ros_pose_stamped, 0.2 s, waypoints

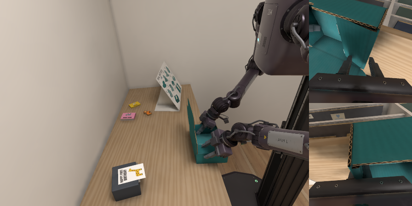R 359 -20 841, 53 13 -84, -24 97 0, 10. L 313 173 890, 63 -13 -77, -24 91 -35, 45. Base. Camera 323 746 1494, 30 -81 -50, -95 -29 -11
right_pose: {position: {x: 0.3594, y: -0.0202, z: 0.8410}, orientation: {x: -0.118, y: 0.951, z: 0.034, w: 0.283}}
right_gripper: {position: 0.0095}
left_pose: {position: {x: 0.3130, y: 0.1731, z: 0.8904}, orientation: {x: -0.175, y: 0.923, z: -0.128, w: 0.317}}
left_gripper: {position: 0.0448}
base: {forward: 0.0000, left: 0.0000, turn_left: 0.000}

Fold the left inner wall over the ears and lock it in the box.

right_pose: {position: {x: 0.3600, y: -0.0212, z: 0.8300}, orientation: {x: -0.117, y: 0.949, z: 0.035, w: 0.290}}
right_gripper: {position: 0.0087}
left_pose: {position: {x: 0.3149, y: 0.1712, z: 0.8782}, orientation: {x: -0.154, y: 0.940, z: -0.063, w: 0.299}}
left_gripper: {position: 0.0444}
base: {forward: 0.0000, left: 0.0001, turn_left: 0.000}
